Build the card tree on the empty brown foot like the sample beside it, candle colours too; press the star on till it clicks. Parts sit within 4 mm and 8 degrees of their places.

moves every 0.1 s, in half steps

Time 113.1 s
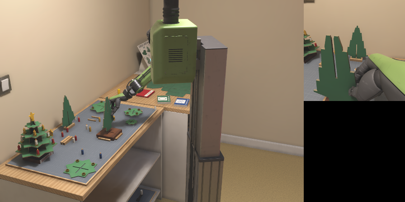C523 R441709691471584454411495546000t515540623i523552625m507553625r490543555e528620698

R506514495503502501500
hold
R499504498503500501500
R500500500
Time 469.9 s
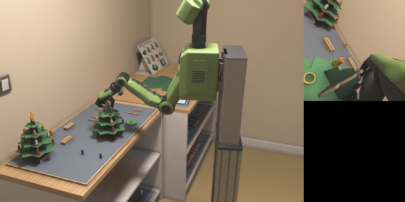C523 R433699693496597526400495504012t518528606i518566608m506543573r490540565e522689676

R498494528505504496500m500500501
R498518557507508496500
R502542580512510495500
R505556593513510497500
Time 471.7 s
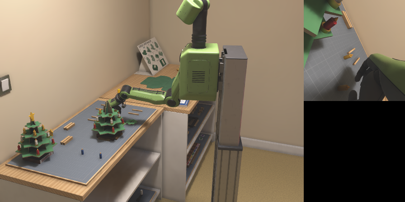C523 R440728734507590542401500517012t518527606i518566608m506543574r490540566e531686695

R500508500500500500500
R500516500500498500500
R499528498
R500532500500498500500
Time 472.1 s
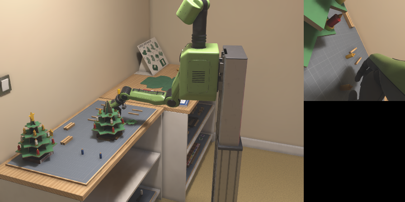C523 R439731734507590542401500516012t518527606i518566608m506543574r490540566e531686695

R500528500500498500500
R499518498
R500510497
R499502498500500500500
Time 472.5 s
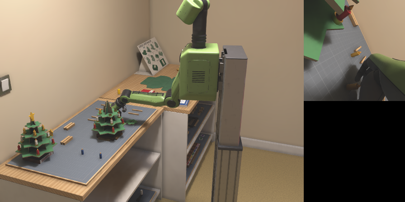C523 R439736734506591542401500515012t518527606i518566608m506543574r490540566e531686694

hold
Rt500504500i500496500
Rt500505500i501495500
hold
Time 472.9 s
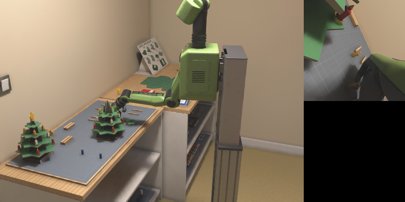C523 R439736734507591542401500515008t518530606i518563608m506543574r490540566e531686694

Ri501495500
Rt500502500i500495500
Ri500495500
Rt500503500i500495500
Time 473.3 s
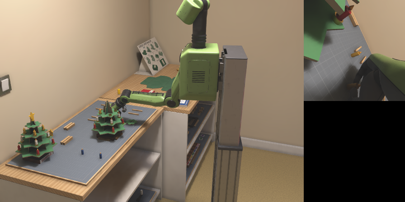C523 R439736734507591542401500515003t518533606i518558608m506543574r490540566e531686694

Rt500499500i500499499
Rt500502499i500497498m500500498r500500499
Rt500502498i501497497m500500497r500500497
Rt501504498i501496498m500500497
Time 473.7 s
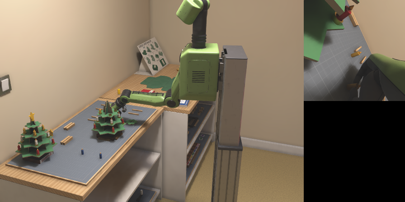C523 R439736734507591542401500515002t518533606i519557608m506543572r490540565e531686694

Rm500500497r500500497
Rt500503499m500500497r500500497
Rm500500497
Rm500500497r500500497
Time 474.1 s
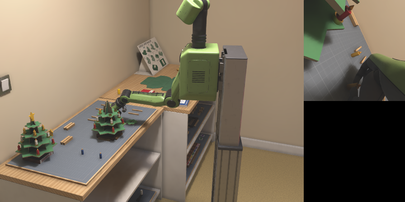C523 R439736734507591542401500515001t518534606i519557608m506543569r490540561e531686694

R500498500
R500490500m500500497r500501498
R500476497
R502454487503500500500
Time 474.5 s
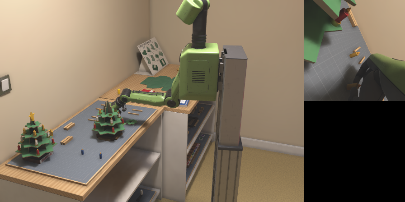C523 R439733734507590542401500515001t518534606i519557608m506543566r490541559e531686694

R505434475503498500500m500501499r500501499
R510418463504494499500
R517410452503492497500
R523410444503492497500
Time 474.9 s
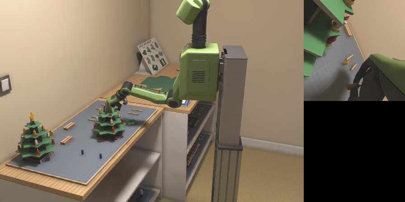C523 R441720729506589544401500512001t518534606i519557608m506544565r490542558e534687694

R526412438503490497500
R526418431502488496500
R525424424500484497500
R521430417500480497500
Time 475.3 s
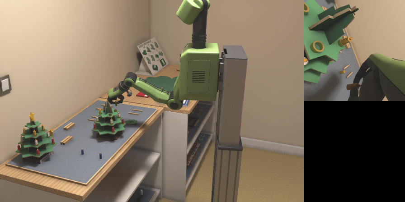C523 R447700714503589546400501503001t518534606i519557608m506544565r490542558e534689691

R517434412499478496500
R512436409497474497500
R506440408497470500500
R502450407497466500500
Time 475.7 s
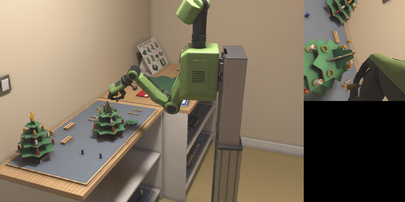C523 R449687696495589546401502485001t518534606i519557608m506544565r490542558e529691680

R496462409498464501500
R483488415500464503500
R472516427501468504500
R466536445501476504500
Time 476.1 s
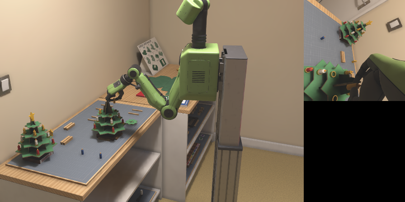C523 R446684678482588543408501461001t518534606i519557608m506544565r490542558e525692664

R471540462501484504500
R479534478501490502500
R488524486500494500500
hold
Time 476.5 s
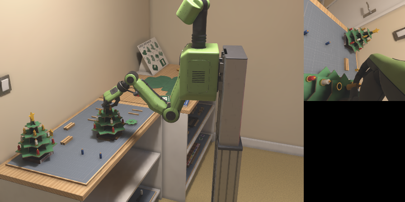C523 R441691673478588542412500453001t518534606i519557608m506544565r490542558e527693658

R497504497
hold
hold
R500512500493508498500
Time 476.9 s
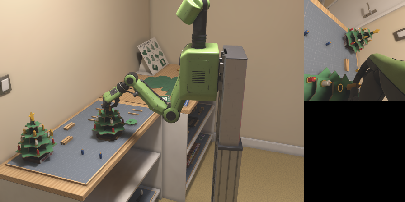C523 R441692673478588542412499453001t518534606i519557608m506544565r490542558e527693657

R498522501487514498500
R498524501490512498500
R500520500
R500520500
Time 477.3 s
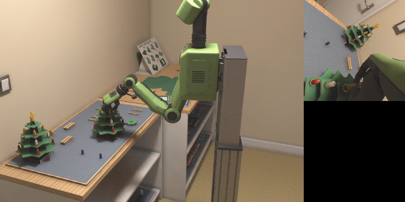C523 R441697673481591538409498459001t518534606i519557608m506544565r490542558e528693658

R500522500
hold
hold
R500500500
hold
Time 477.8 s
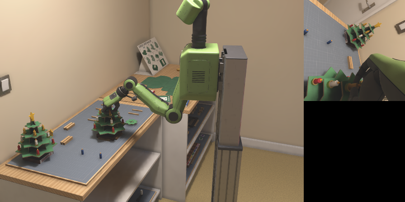C523 R441699673481591538409498459001t518534606i519557608m506544565r490542558e530694658

Rt501502499i500497499
Rt500501500i500499500
Rt500499500i500501500
Rt500498500i500502500
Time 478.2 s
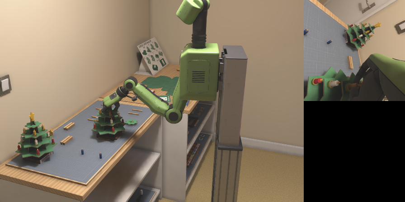C523 R441699673481591538409498459003t518533606i519558608m506544565r490542558e530694658

Rt500496500i500503499
Rt500495500i500504499
Rt499495501i499507500m500499504r500499504
Rt500497500m500500506r500499505
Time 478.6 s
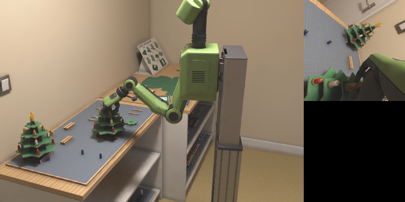C523 R441699673481591538409498459011t517528607i518564608m506544566r490541560e530694658

Rt500499500m500500506r500499506
Rm500500506r500499505
R500498500
R500488500
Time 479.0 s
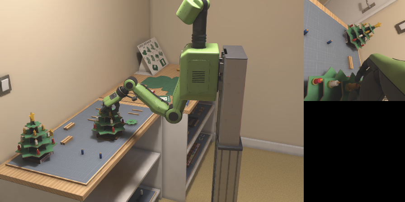C523 R441699673481591538409498459012t518528606i518566608m506544573r490540566e530694658

R501476502m500500501
R499454511498504501500
R500436521497510500500
R500416534497516500500
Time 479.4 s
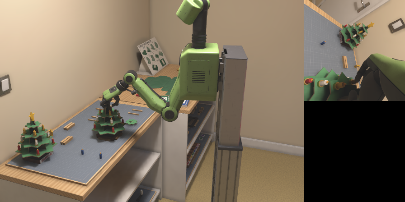C523 R441688676483591538407498464012t518528606i518566608m506544574r490540566e525692660

R502408543496522501500
R501412551496528501500
R499430558493532498500
R486468564492534494500
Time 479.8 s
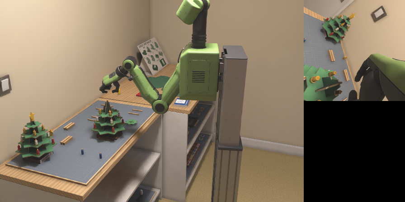C523 R441672686491593537401497483012t518528606i518566608m506544574r490540566e513686672

R473508567491534492500
R464546569489534491500
R464566572491532489500
R471576574492532491500
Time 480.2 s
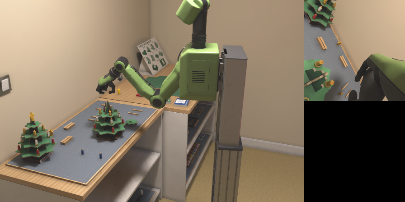C523 R435682700506595530400504507012t518528606i518566608m506544574r490540566e510681682

R477578575492532491500
R484578577494532492500
R491578579495530494500
R499578579495530494500
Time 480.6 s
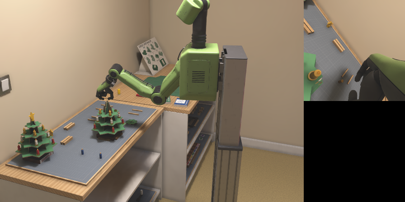C523 R432698716518596523405511529012t518528606i518566608m506544574r490540566e512679689

R507576580495532494500
R514572582496532495500
R520572583497532497500
R527570582499530496500
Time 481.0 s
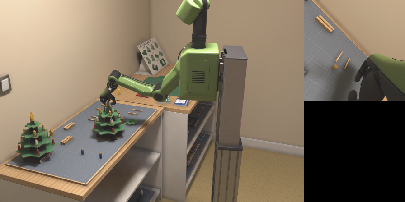C523 R436713732526595515415516550012t518528606i518566608m506544574r490540566e514677696

R533566579499530496500
R538560576499530496500
R539554571500528497500
R538544560502524499500
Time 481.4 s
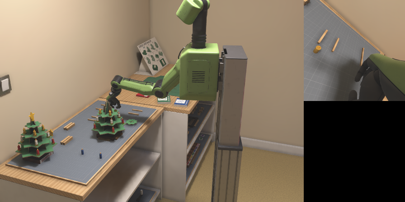C523 R443725747531595508427519566012t518528606i518566608m506544574r490540566e515674702

R534534547500520500500
R524522532500514500500
R515514518500508500500
R506504508
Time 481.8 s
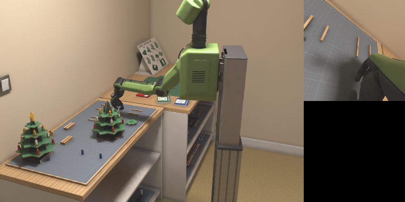C523 R447730753532595505433519572012t518528606i518566608m506544574r490540566e516673704

hold
R501498502
hold
hold
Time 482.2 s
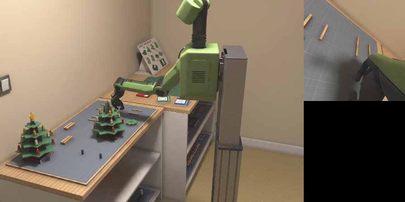C523 R448730753532595505433519572012t518528606i518566608m506544574r490540566e517673704

R500490500e500490500
R500474500e500476500
R499458498500500500500e500462500
R502448499e501458502
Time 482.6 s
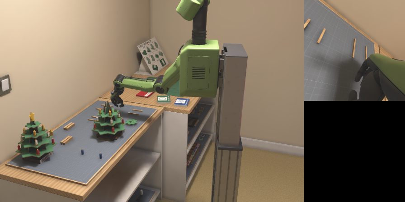C523 R447724753532595505433519572012t518528606i518566608m506544574r490540566e516669704

R502446499e501456502
R500450500e501454502
R500454500e500454500
R500456500e500454500
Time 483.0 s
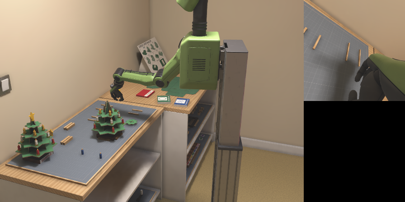C523 R448713753532595505434518572012t518528606i518566608m506544574r490540566e517659705

R502466499e499456498
R502482499e499470498
R500494500
hold
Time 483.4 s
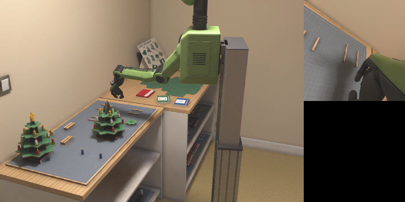C523 R448710753532595505433519572012t518528606i518566608m506544574r490540566e517653704

hold
hold
hold
B500500505
B500500518
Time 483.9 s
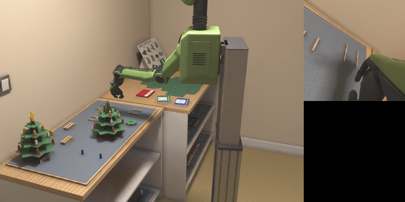C523 R447710753532595505433519572012t518528606i518566608m506544574r490540566e516653704

R499500498 B500500536
B500500552
R496500495 B500500563
B500500570
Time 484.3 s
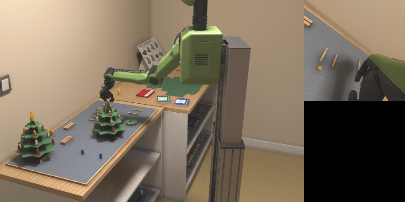C523 R430710736531595509424519563012t518528606i518566608m506544574r490540566e505653697

R501498497500498500500 B500500574
B500500573
B500500566
R500500500 B500500556
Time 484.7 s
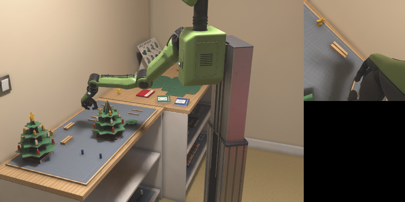C523 R408710705528595516413519545012t518528606i518566608m506544574r490540566e489653683

B500500542
R501500502 B500500526
R501500504500502500500
hold
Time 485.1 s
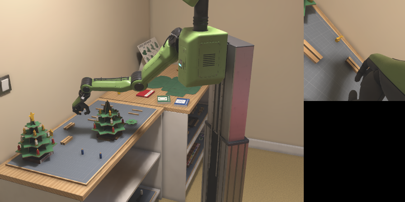C523 R401710692527595518409519538012t518528606i518566608m506544574r490540566e484653676

R501500502
hold
hold
R504506507501504502500
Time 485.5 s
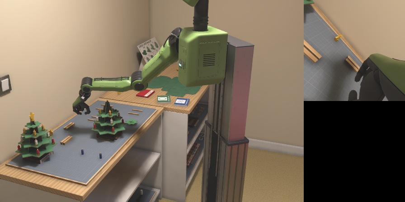C523 R401710692527595518410519539012t518528606i518566608m506544574r490540566e484653676

R508514521501508504500
R518528543500516508500
R525540559499524513500
R535550577500532515500
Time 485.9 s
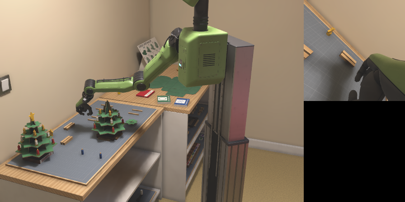C523 R403714698525596516412515546012t518528606i518566608m506544574r490540566e487654680

R540552588501534516500
R545548591501534518500
R546542589501532518500
R541532578501526518500
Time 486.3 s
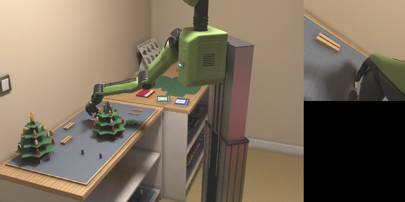C523 R412725718515598511426504568012t518528606i518566608m506544574r490540566e494655688

R535524563500520515500
R525514543501514510500
R514506527500508506500
R506502513501504502500
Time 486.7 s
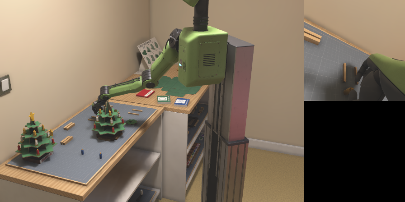C523 R417729728508599509434498575012t518528606i518566608m506544574r490540566e498655692

hold
R502498499500500500500
hold
hold
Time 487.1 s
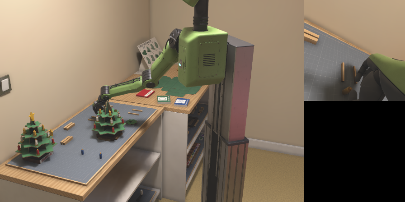C523 R418729728508599510435498576012t518528606i518566608m506544574r490540566e499655693

R500508500
R498518501498498501500
R498528499498496501500
R498530501498494499500
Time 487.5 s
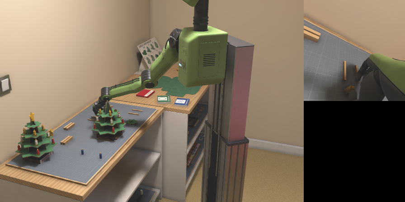C523 R417732728508599508434499575012t518528606i518566608m506544574r490540566e497655691

R500526500498496499500
R499518498498498501500
R501510498
hold
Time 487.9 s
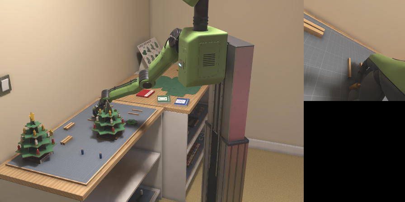C523 R417737728508599507432500573012t518528606i518566608m506544574r490540566e494655689

hold
Rt500504500i501495500
Rt500505500
Ri501495500
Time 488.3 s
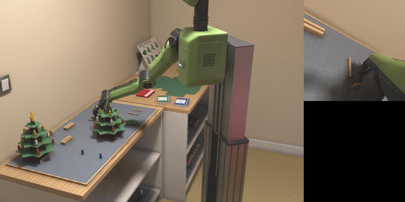C523 R417737728508599507432500573008t518530606i518563608m506544574r490540566e494655689

Ri500495500
Rt500502500i500495500
Ri500495500
Rt500503500i501495500
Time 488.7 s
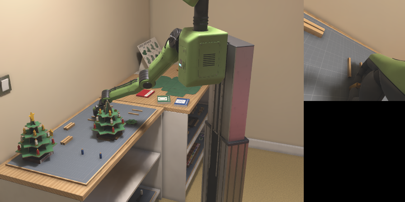C523 R417737728508599507432500573003t518533607i518558608m506544574r490540566e494655689

Rt500500499i500498499
Rt500502498i500497497m500500498r500501498
R500500500m500500497r500500497
Rt501504498i501496498m500500497
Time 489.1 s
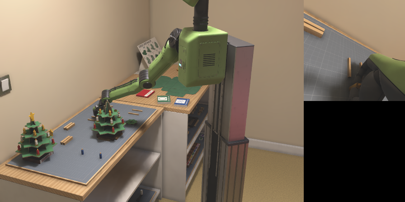C523 R417737728508599507432500573001t518534606i519557608m507544572r490541564e494655689

Rm500500497r500500497
Rt500503499m500500497r500500497
Rm500500497
Rm500500497r500500497
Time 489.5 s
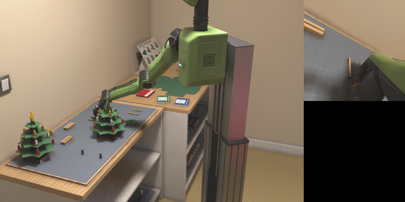C523 R417737728508599507432500573001t518534606i519557608m507544569r490540561e494655689

R500498500m500500497r500501498
R500488500502500499500
R500472500504502499500
R506446498506506500500m500501499r500501499
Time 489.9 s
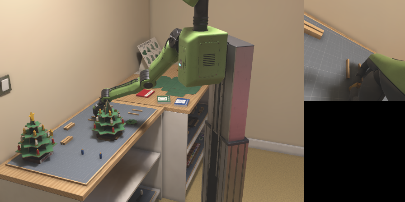C523 R417734728508599508432499574001t518534606i519557608m507544566r490541559e496655690

R514424492509510502500
R527408480509514502500
R539400468511516501500
R549402459511514501500
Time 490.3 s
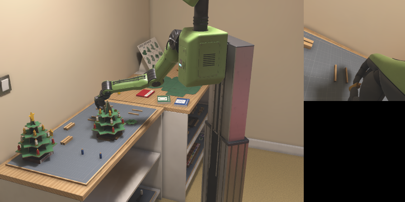C523 R422716725508599514439493579001t518534606i519557608m507545565r490542558e507655699

R555410453510512499500
R562420449508510500500
R562428449506510500500
R558442456506508500500
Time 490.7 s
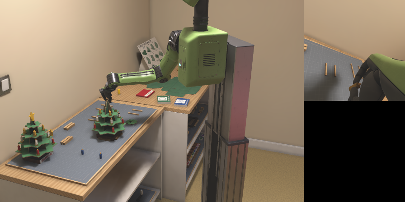C523 R435699716508598520445487583001t518534606i519557608m507545565r490542558e517652707

R548454465
R535470477504504499500
R521484486
R509494493
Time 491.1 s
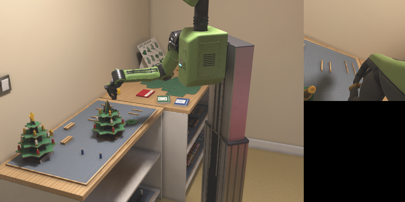C523 R443692711508597522448485584001t518534606i519557608m507545565r490542558e520651710

hold
hold
B499500500
B490500500
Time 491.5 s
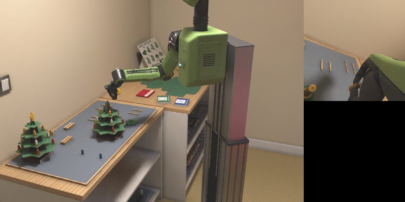C523 R443692710508597522448485584001t518534606i519557608m507545565r490542558e520651710

B475500500
B460500500
B452500499
B452500499
